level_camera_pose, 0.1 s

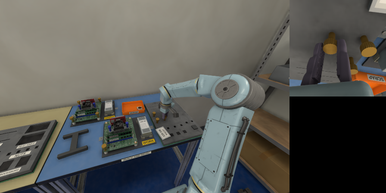R 130 489 525, 1 100 0, -72 0 -69, 22. Camera 527, 0 53 85, 100 0 0
R533622381501600500428500431022

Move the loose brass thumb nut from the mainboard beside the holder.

R533623381500600500428500431032
